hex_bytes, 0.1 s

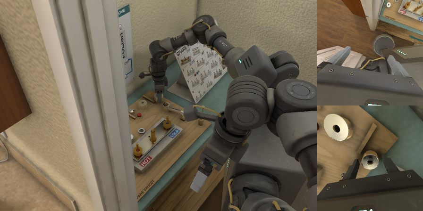R -4 1095 1215, 0 100 0, -12 0 99, 66. L 109 575 400, -21 98 2, 55 10 83, 110. Base. Camera 1129, 0 69 72, 100 0 0

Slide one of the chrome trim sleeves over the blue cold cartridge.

800800800800800800ABE800800800800800800000800800800
